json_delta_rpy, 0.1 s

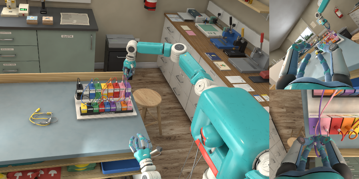R 337 -727 178, 1 -2 -100, 71 -70 2, 5, tips 0 -6 122, 8 0 122, 0 12 123, -10 0 123. L 419 -151 183, 8 -96 26, -100 -8 1, 30, tips 0 22 123, 22 0 123, 0 -22 123, -22 0 123. Base. Camera 774 746 1123, -26 -78 -56, -96 24 12

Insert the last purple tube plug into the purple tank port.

{"right": {"position": {"x": -1.4, "y": 6.9, "z": -5.7}, "rotation": {"roll": -0.6, "pitch": -0.6, "yaw": 0.0}, "grip": 0.00}}
